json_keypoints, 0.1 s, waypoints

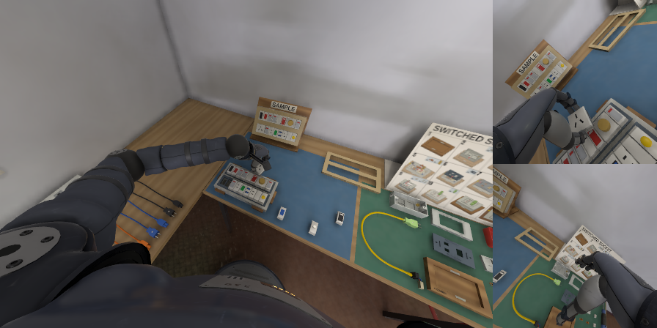R 362 -468 352, 0 0 -100, 97 -25 0, 96, tips 15 -12 123, 21 106 124, 4 106 125, -13 107 122, -28 104 102. L 530 56 100, 0 0 -100, -88 48 0, 41, tips 15 -18 124, 24 -74 125, 7 -74 125, -10 -42 58, -22 -41 53. Base. Camera 123 17 656, 59 14 -80, 23 -97 0
{"right": {"points": [361.8, -468.3, 471.7, 305.6, -454.2, 351.7, 418.0, -482.6, 351.7], "thumb": [15.0, -12.0, 123.1], "index": [21.1, 105.7, 124.2], "middle": [4.0, 106.3, 125.3], "ring": [-12.5, 106.7, 121.6], "little": [-28.1, 104.4, 102.2]}, "left": {"points": [529.7, 56.2, 219.7, 503.2, 70.5, 99.6, 556.6, 41.4, 99.7], "thumb": [15.5, -18.0, 124.4], "index": [23.5, -73.6, 125.2], "middle": [6.7, -73.9, 124.9], "ring": [-10.4, -41.8, 57.6], "little": [-21.8, -41.0, 52.7]}, "base": [0.0, 0.0, 0.000]}

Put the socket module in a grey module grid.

{"right": {"points": [361.2, -469.4, 470.9, 305.1, -455.2, 350.9, 417.6, -483.7, 351.0]}, "left": {"points": [529.8, 55.7, 219.3, 510.2, 66.4, 99.2, 550.2, 44.2, 99.4], "thumb": [16.0, -25.6, 123.4], "index": [23.6, -71.7, 124.8], "middle": [6.6, -70.4, 124.0], "ring": [-10.2, -41.6, 57.7], "little": [-21.4, -41.0, 52.7]}, "base": [-6.2, -0.1, 0.054]}
